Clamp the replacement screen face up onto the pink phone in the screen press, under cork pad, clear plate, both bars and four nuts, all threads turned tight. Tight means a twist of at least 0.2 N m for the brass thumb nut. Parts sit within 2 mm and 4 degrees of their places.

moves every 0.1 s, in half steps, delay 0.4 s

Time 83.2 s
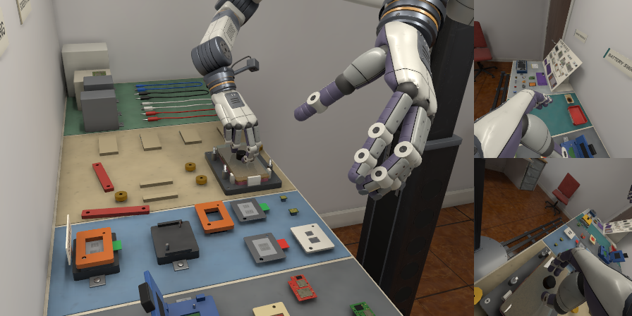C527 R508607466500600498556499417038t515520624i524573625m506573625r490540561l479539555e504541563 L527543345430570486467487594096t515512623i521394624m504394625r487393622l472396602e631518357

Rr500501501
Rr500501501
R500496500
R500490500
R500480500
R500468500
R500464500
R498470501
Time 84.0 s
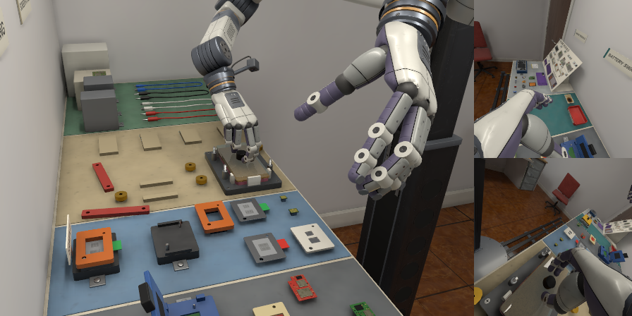C527 R508606466500600498556499417038t515520624i524573625m506573625r490540566l479539559e504541563 L527543345430570486467487594096t515512623i521394624m504394625r487393622l472396602e631518357

R500482500
R500490500
hold
hold
hold
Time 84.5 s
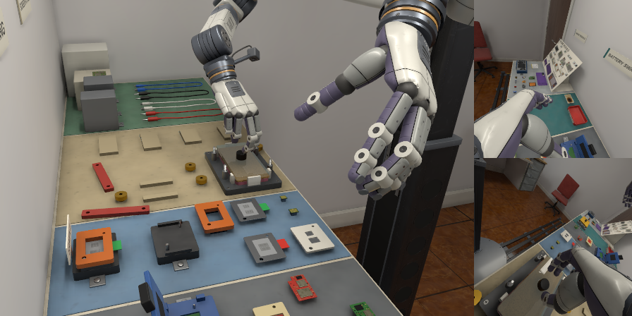C527 R508600466500600498556499417038t515520624i524573625m506573625r490540566l479539559e503539564 L527543345430570486467487594096t515512623i521394624m504394625r487393622l472396602e631518357

Ri500501500
Rt500494502i498509502m500491495
Rt500482502i496520502m499476479
Rt500474499i494525499m500474464
Rt500475497i494522496m501482460
Ri495513497m501493475
Rm500498486
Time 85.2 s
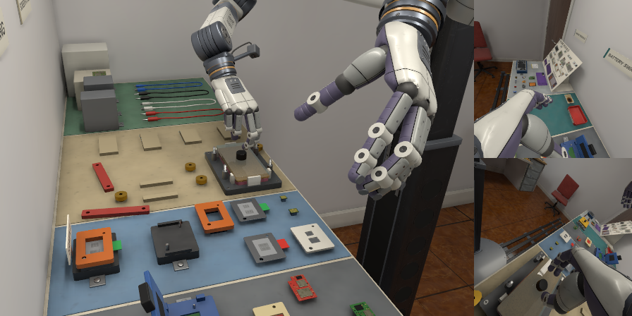C527 R508598466500600498556499417040t515519625i524576626m506571624r490540566l479539559e502539564 L527543345430570486467487594096t515512623i521394624m504394625r487393622l472396602e631518357

hold
Rm500500496
R497500499500502500500t500510501i499490501
R488500499500506500500t500511501i499488501
R477500498500516500500t500513500i500488499
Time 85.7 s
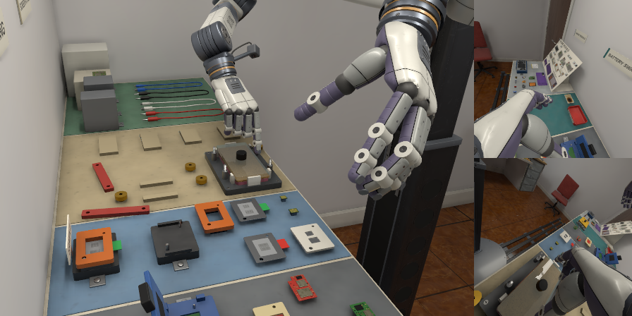C527 R508599466500600498556499417071t515488623i516605624m506543578r490540566l479539559e502539564 L527543345430570486467487594096t515512623i521394624m504394625r487393622l472396602e631518357

R462500499500526500500t500510496i500490491
R447500497500536500500t500512489i501488483
R435500498500544500500t501512483i501489484
R428500497500550500500t501510486i502490491
R425500496501552502500t501511492i501497497
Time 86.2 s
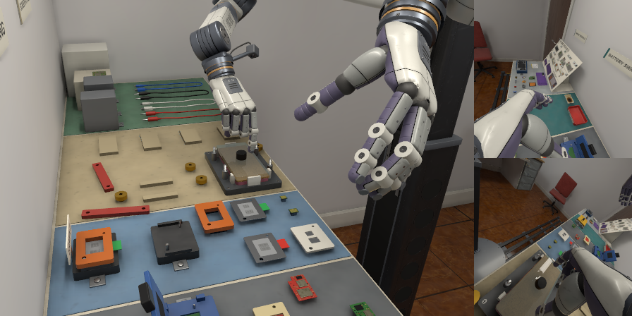C527 R506598465500600498552499414053t515499624i515591625m506543574r490540566l479539559e502539565 L527543345430570486467487594096t515512623i521394624m504394625r487393622l472396602e631518357

R424500494501552502500t500504498i501495500
R426500494500552500500t500505499i500496500
R427500495500550500500
R425500496500552500500
R425500496501552502500t500499500i500499500
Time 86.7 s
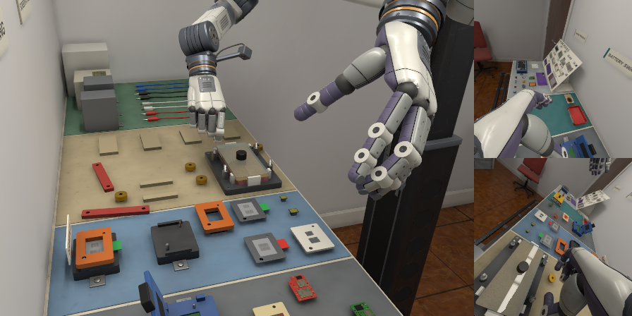C527 R491598465500600499518499402026t516518607i517574608m506543574r490540566l479539559e504539566 L527543345430570486467487594096t515512623i521394624m504394625r487393622l472396602e631518357

R425500496500552500500t500501500i501496499m500500498r500501498l500501499
R427500495500550500500t500497500i500499500m500501500r500500501l500500501
R427500495500550500500t501501500i500501500r500500501l500500501
R426500494503550501500t500501500m500500501l500500501
R426500494503550501500
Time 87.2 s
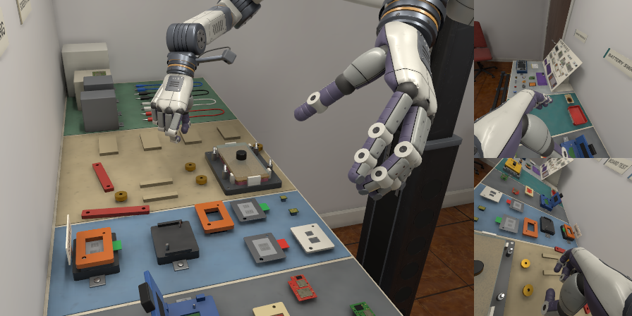C527 R472598463499600500474499403020t516522606i517570608m506543574r490540566l479539559e506542564 L527543345430570486467487594096t515512623i521394624m504394625r487393622l472396602e631518357

R424498494501552502500t500501500
R425500496500552500500
R427500495500546500500
R427500495500538500500
R429502496501528502500
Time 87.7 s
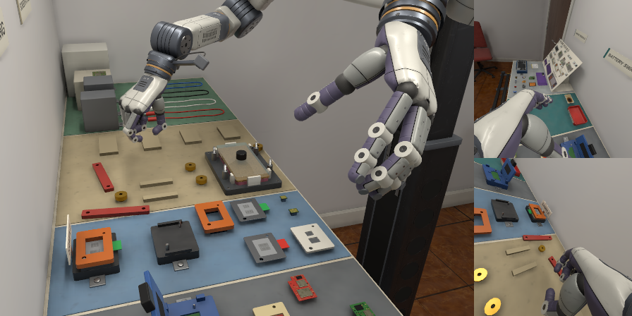C527 R455599462500600500437500422019t517523606i517570607m506544574r490540566l479539560e506547555 L527543345430570486467487594096t515512623i521394624m504394625r487393622l472396602e631518357

R436506496501516502500
R449516496501508502500
R463528498
R479538499
R493546499
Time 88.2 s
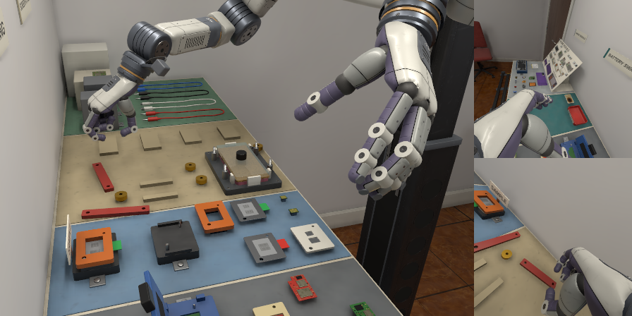C527 R437599461501600500414501449019t517523606i517570607m506543574r490540566l479539560e504548542 L527543345430570486467487594096t515512623i521394624m504394625r487393622l472396602e631518357

R498548501
R501548502
R500538500
R500528500
R500514500500500500500
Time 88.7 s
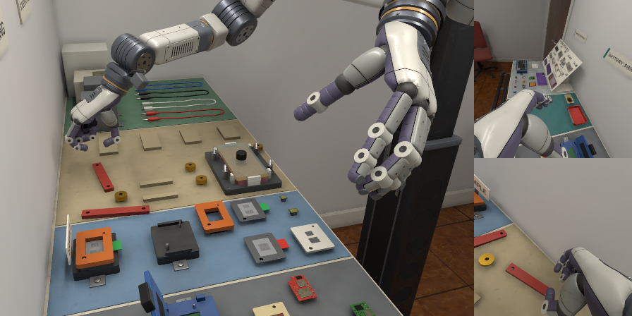C527 R428606460500600500412500452019t517523606i517570607m506543574r490540566l479539560e502547535 L527543345430570486467487594096t515512623i521394624m504394625r487393622l472396602e631518357

hold
hold
R500500500
hold
hold
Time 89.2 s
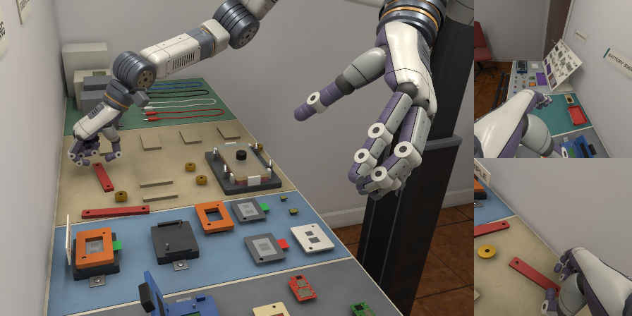C527 R428614460500600501412500452019t517523606i517570607m506543574r490540566l479539560e503549533 L527543345430570486467487594096t515512623i521394624m504394625r487393622l472396602e631518357

R500502500
R500506500
R501510502
R501510502
R501510502
R500512500
R500512500500502500500
R500512500
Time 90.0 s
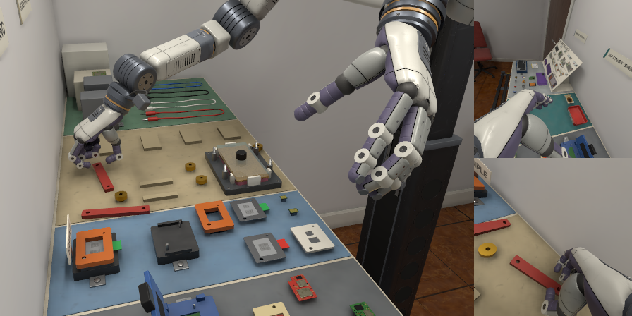C527 R429615461500600501412500452019t517523606i517570607m506543574r490540566l479539560e504549532 L527543345430570486467487594096t515512623i521394624m504394625r487393622l472396602e631518357

R500510500
R500512500e498496501
R500512500
R498512501
R500510500
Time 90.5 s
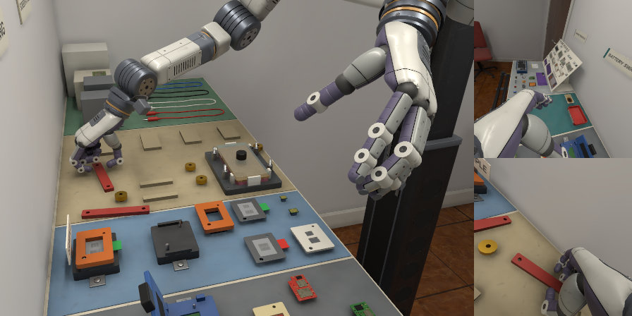C527 R429618461500600501412500453019t517523606i517570607m506543574r490540566l479539560e504549531 L527543345430570486467487594096t515512623i521394624m504394625r487393622l472396602e631518357

R500510500
R500500500
hold
R500500500i500501501
hold
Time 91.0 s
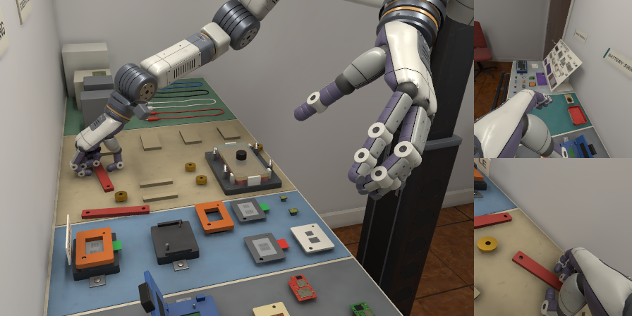C527 R428620461500600500412500453019t517523606i517570607m506543574r490540566l479539560e504549531 L527543345430570486467487594096t515512623i521394624m504394625r487393622l472396602e631518357

hold
hold
R501500502t500505500i500495500
Ri500495500
Ri500495500
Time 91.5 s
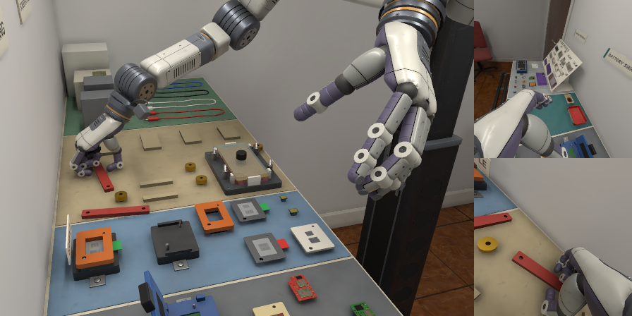C527 R428620461500600500412500453019t517523606i517570607m506543574r490540566l479539560e504549531 L527543345430570486467487594096t515512623i521394624m504394625r487393622l472396602e631518357

Ri501495500
Rt501501500i501495500
Rt501502500i501495500
Rt500503500i500495500
Rt500501500i500499500
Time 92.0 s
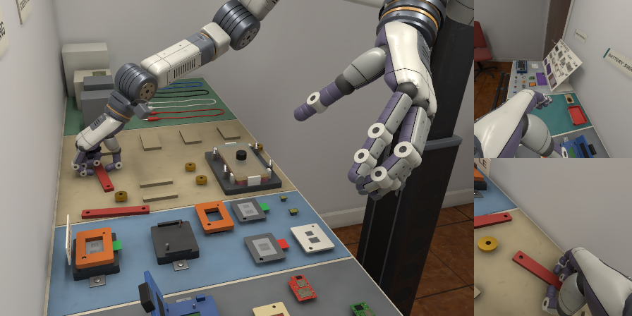C527 R429620461500600500412500453012t517528606i517566608m506543574r490540566l479539560e504549531 L527543345430570486467487594096t515512623i521394624m504394625r487393622l472396602e631518357

Rt500504498i500496497m500500499r500500498l500500498
Rt501508496i502492495m500500497r500500497
Rt501510495i502489494l501500497
Rm500500497r500500497
Rt501511495i502488494m500500497r500500497l501501497
Rm500500497
Rm500500497r500500497l500500498
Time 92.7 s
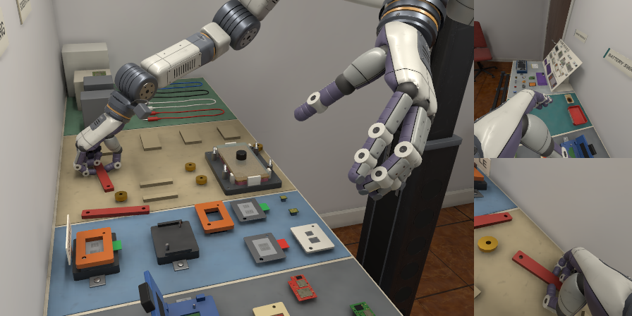C527 R429620461500600501412500453007t518530606i518562607m506543573r490540564l479539558e504549531 L527543345430570486467487594096t515512623i521394624m504394625r487393622l472396602e631518357

Rt500511495i502487494m500500497l500500498
R500496500m500500497r499500497l500500498
R500488500
R500474500m500501497r500501498l500501498
R500460500
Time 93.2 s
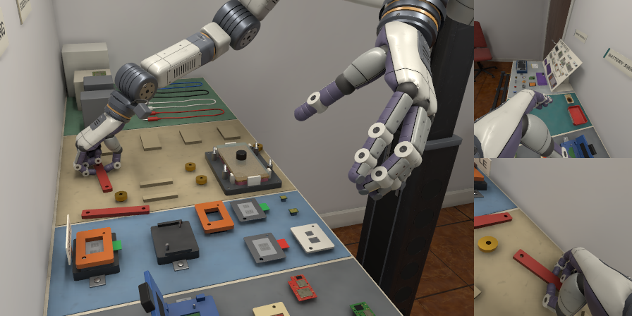C527 R429620461500600501412500453007t518531606i518562608m506543568r491540560l479540555e504549531 L527543345430570486467487594096t515512623i521394624m504394625r487393622l472396602e631518357

R502448499
R504442498m500501499r499501499l500501499
R514444498
R530454497500498500500
R556468493500488500500r500502499
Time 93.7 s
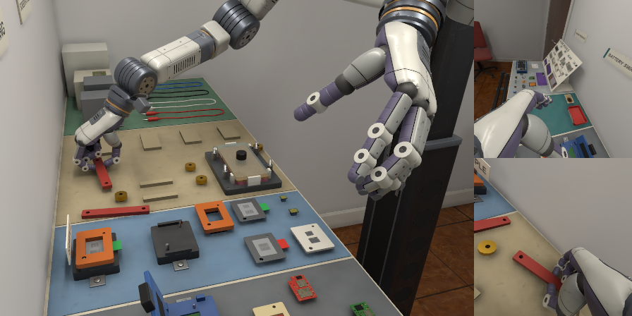C527 R429616461500600501412500453007t518531607i518561608m506544563r490541557l479541552e503549533 L527543345430570486467487594096t515512623i521394624m504394625r487393622l472396602e631518357

R578480491500478500500
R601492489500462500500
R612498488500448500500e516500561
R616500488499438498500e505490562
R616500488499432498500e498482556
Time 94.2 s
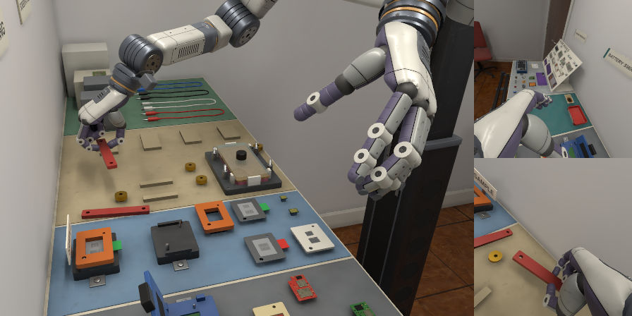C527 R434604460499600500413500451008t518531607i518561608m506545563r490542556l478542551e504549539 L527543345430570486467487594096t515512623i521394624m504394625r487393622l472396602e632518357

R618500487499430498500
R618502487499428498500
R617502485499428498500
R617500485499428498500
R616500486499430498500
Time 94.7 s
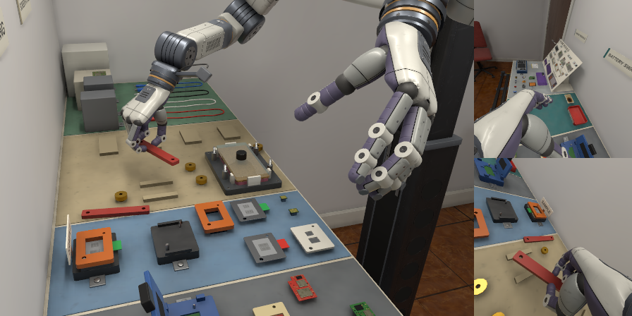C527 R460603457499600500441500419008t518531607i518561608m506545563r490543556l478542551e508549552 L527543345430570486467487594096t515512623i521394624m504394625r487393622l472396602e632519357

R609502487500432500500
R594506488500442500500
R574510488499454498500
R546512493501472497500
R523510498501484497500
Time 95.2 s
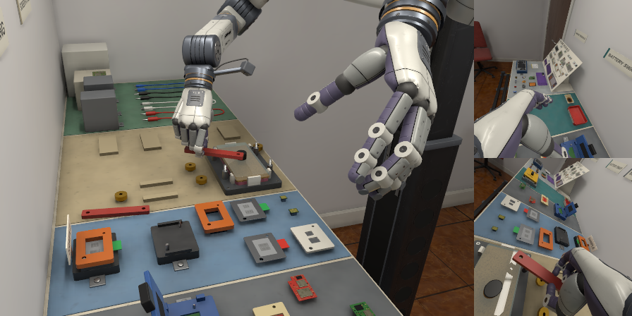C527 R489603454499600500496500400008t518531607i518561608m506545563r490543556l478542551e506545558 L527543345430570486467487594096t515512623i521394624m504394625r487393622l472396602e631518357

R508506498500494500500
hold
hold
hold
R500500500501500497500
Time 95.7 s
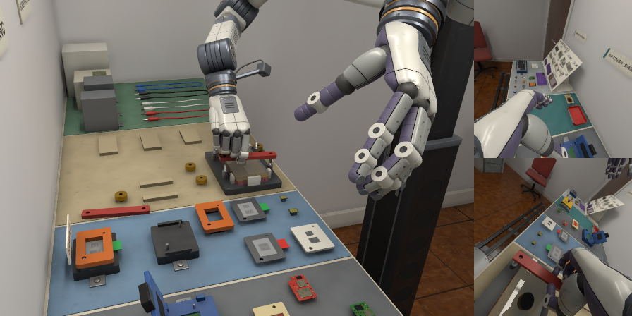C527 R505605453500600500530500405008t518531607i518561608m506545563r490543556l478542551e504544555 L527543345430570486467487594096t515512623i521394624m504394625r487393622l472396602e631518357

R498502501502498495500
R498502501503496492500
R498504501504494494500
R497506499504496494500
R498508501
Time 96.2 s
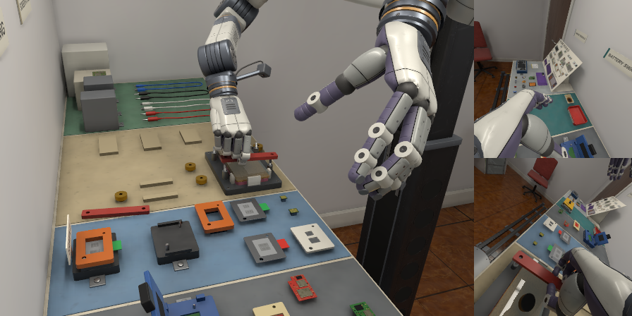C527 R506605453500600500531500405008t518531607i518561608m506545563r490543556l478542551e504544555 L527543345430570486467487594096t515512623i521394624m504394625r487393622l472396602e631518357

R500508500
R500510500
R500512500
R500512500
R500512500
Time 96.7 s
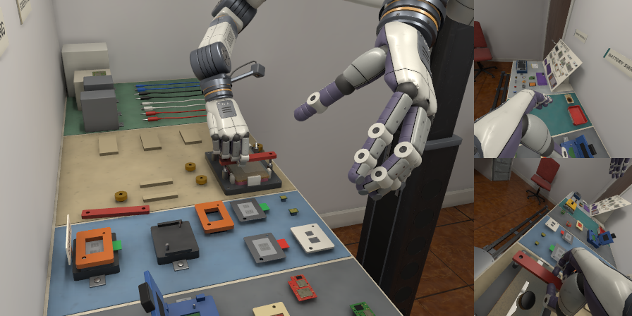C527 R505607453505600502533500406008t518531607i518561608m506545563r490543556l478542551e502544553 L527543345430570486467487594096t515512623i521394624m504394625r487393622l472396602e631518357

R500512500
R500512500
R502512499t499511494i503487492
R500508500
hold
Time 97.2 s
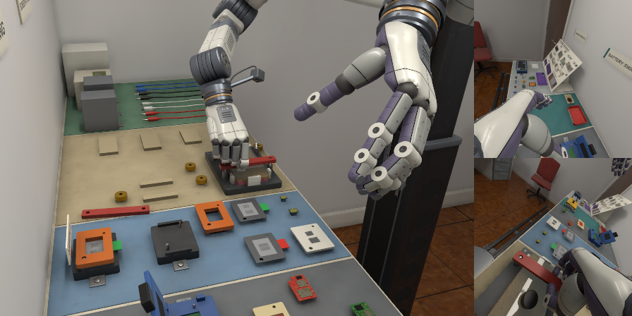C527 R505610453505600502533501406008t518531607i518561608m506545563r490543556l478542551e503545552 L527543345430570486467487594096t515512623i521394624m504394625r487393622l472396602e631518357

R500500500
hold
hold
hold
hold
hold
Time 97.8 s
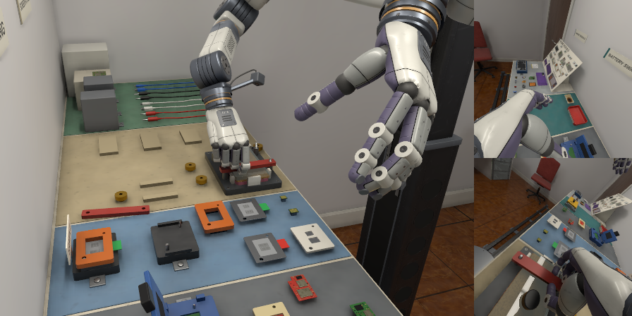C527 R505611453505600502533501406007t518531607i519561608m506545563r490543556l478542551e504545552 L527543345430570486467487594096t515512623i521394624m504394625r487393622l472396602e631518357

R501500502t500507497i501492496
Rt500501499i500498499
Rt500498500i500502500
Rt500496501i500504500
Rt499492501i499508500m500499502r500499501l500499501
Rt499493501i498507499m500499505r500499502
Rt499497499i498504499m500500506r500498506l501498505
Rt500501499m500500506r500499504l501499503
Rm500500506r500497504l501499506
Rm500499505r500498503
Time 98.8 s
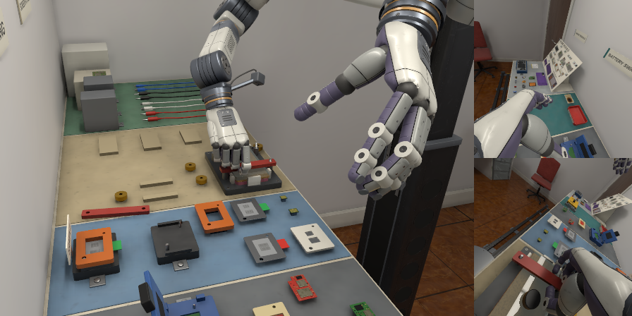C527 R505611453505600502533501406016t517525608i519568608m506545564r490542556l478541551e504545552 L527543345430570486467487594096t515512623i521394624m504394625r487393622l472396602e631518357

Rr500499503l500499504
Rr500500502l500500502
Rm500500501r500500502
Rt500498500i500501500r500501502
R500494500
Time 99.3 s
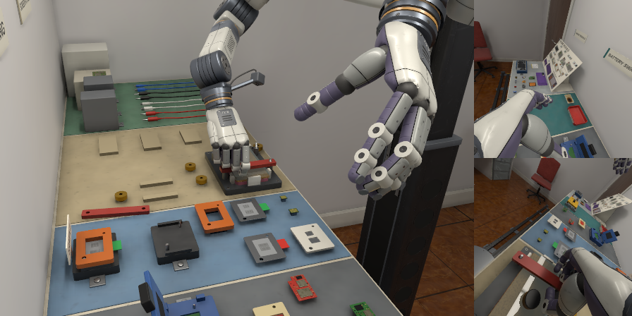C527 R505611453505600502533501406017t517524607i517570607m506544573r490539563l479539558e504545552 L527543345430570486467487594096t515512623i521394624m504394625r487393622l472396602e631518357

R500486500
R500472500
R497458499
R488448494
R474444488500502500500
R452450474501504502500
R429456463499506503500
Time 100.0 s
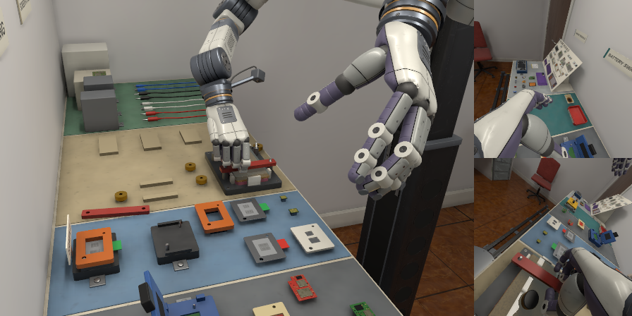C527 R505609453505600502534501406019t517523607i517571607m506544574r490540566l479539560e503545553 L527543345430570486467487594096t515512623i521394624m504394625r487393622l472396602e631518357

R409464453499508503500
R399468447499508503500
R393472445499510503500
R391472444499510503500
R392472446499510503500
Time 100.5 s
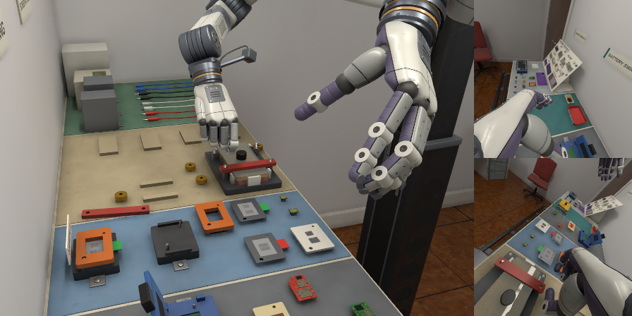C527 R497597449504600502531501405019t517523607i517571607m506544574r490540566l479539560e498541549 L527543345430570486467487594096t515512623i521394624m504394625r487393622l472396602e631518357

R393470445499508503500
R393470445497508504500
R393472445497508504500
R400474450500508504500
R415478457
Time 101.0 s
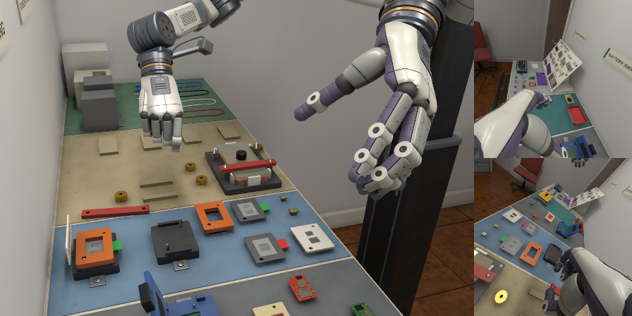C527 R472590435503600501524501403019t517523607i517571607m506544574r490540566l479539560e490535533 L527543345430570486467487594096t515512623i521394624m504394625r487393622l472396602e631518357

R435484467
R456488479
R478494491
hold
hold
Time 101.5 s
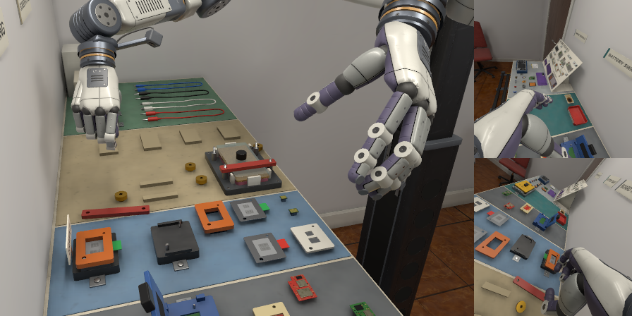C527 R447583423501600501518500402019t517523607i517571607m506544574r490540566l479539560e486526511 L527543345430570486467487594096t515512623i521394624m504394625r487393622l472396602e631518357

hold
R500502500
hold
hold
R500502500 L500502500
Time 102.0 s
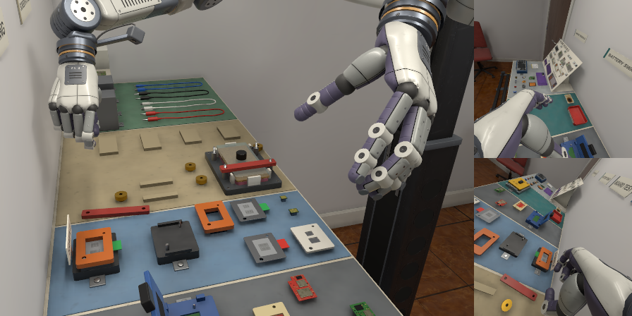C527 R442581420500600500518500402019t517523607i517571607m506544574r490540566l479539560e486521503 L527543345430570486467487594096t515512623i521394624m504394625r487393622l472396602e631518357

R500510500e497508504 L500510500e500510500
R500524500e497522504 L500524500e500526500
R500540500e497540504 L500540500e500540500
R500552500e502548499 L500552500e501550502
R498560501e503552496 L500560500e502554504
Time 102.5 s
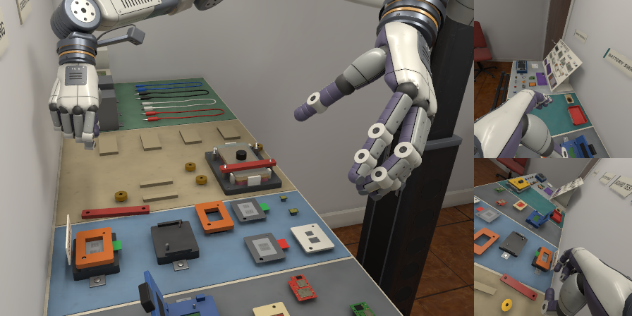C527 R442582420500600500518500402019t517523607i517571607m506544574r490540566l479539560e486521503 L527543345430570486467487594096t515512623i521394624m504394625r487393622l472396602e632518357

R500558500e503550496 L500558500e502554504
R500552500e502548499 L500552500e500550500
R500546500e501548502 L500546500e499548498
R500546500e501548502 L500546500e499548498
R500548500e500548500 L500548500e500548500
